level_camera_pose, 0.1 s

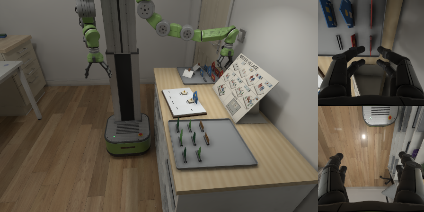R -375 518 1087, 0 100 0, 99 0 11, 126, tips 18 -74 147, 18 74 147, -18 74 147, -18 -74 147. L 513 547 1344, 0 100 0, 100 0 10, 28, tips 19 22 147, 18 -22 147, -18 -22 146, -18 23 147. Base. Camera 1524, 1 57 82, 100 -3 0
R406629522500600500599500511126t500500500i500500500m500500500r500500500 L628637586500600500600500510028t500500500i500500500m500500500r500500500 B500500500

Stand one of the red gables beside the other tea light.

L628638586500600500600500510022t500494500i500505500m500504500r500495500
